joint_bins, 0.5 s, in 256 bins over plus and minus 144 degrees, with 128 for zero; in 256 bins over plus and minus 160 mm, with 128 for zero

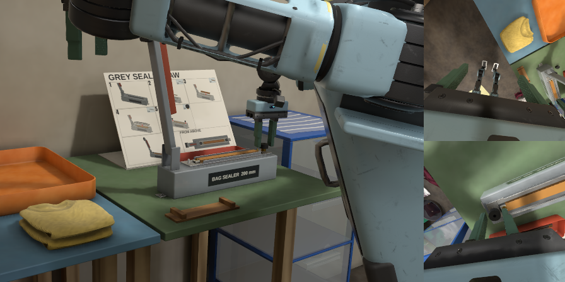R joints -51 58 63 116 76 -85 -129, 210 -592 102, 2 0 -100, 81 58 1, 33. L joints 119 9 -71 76 -85 112 -110, 496 20 379, 0 0 -100, 0 -100 0, 110. Torso joints 464. Base. Camera 177 868 441, 12 -97 -23, -99 -13 4

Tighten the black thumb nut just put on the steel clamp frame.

132 127 126 128 126 126 133 43 127 128 128 128 128 128 128 255 130 128 128 128
